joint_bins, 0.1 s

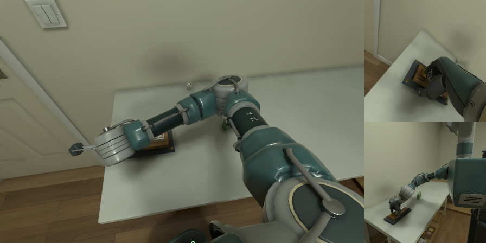R joints 71 30 -93 120 32 -103 108, 469 -26 57, 5 -2 -100, 93 -35 6, 32, tips 15 14 124, 15 78 126, 6 44 74, -10 40 66, -22 39 59. Torso joints 663. Base. Head -29 52. Camera 112 -40 578, 54 -30 -78, -49 -87 0

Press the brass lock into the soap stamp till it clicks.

132 127 132 135 129 119 129 91 128 128 128 128 129 128 128 128 128 128 128 128 128 128 128 128 128 128 128 128 128
